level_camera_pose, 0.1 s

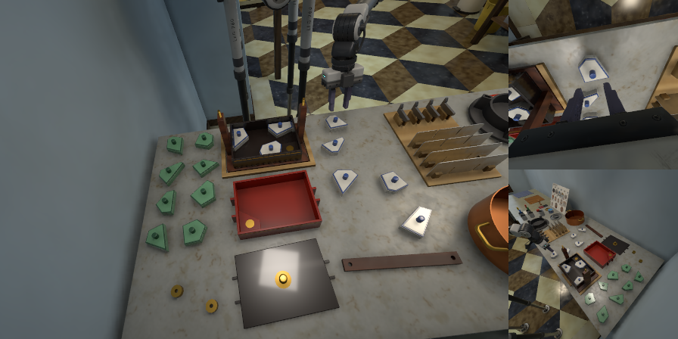R 232 531 597, 4 96 -27, 98 1 18, 38. Base. Camera 623, -8 83 56, 100 9 0
R558633399504596473598501518038 B500500500

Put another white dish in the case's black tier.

R558635399505596473598500518038
